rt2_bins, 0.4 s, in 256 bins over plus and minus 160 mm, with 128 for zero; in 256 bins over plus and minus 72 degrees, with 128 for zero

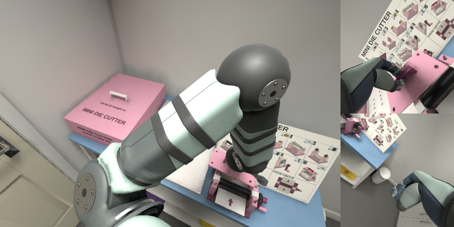R 391 -414 243, -1 0 -100, 94 35 -1, 0, tips 18 37 68, 15 38 104, 5 37 62, -9 34 56. L 474 156 179, 1 1 -100, -92 -40 -1, 9, tips 13 -28 104, 19 -50 105, 5 -49 105, -9 -36 47. Base. Head 54 46. Camera 100 64 754, 41 57 -72, 81 -58 0

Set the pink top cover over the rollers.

0 129 127 127 128 128 128 255 128 128 128 128 128 128 128 128 128 128 128 128 129 127 128 128 128 128 255 128 128 128 128 128 128 128 128 128 128 128 128 127 58 137 128 128
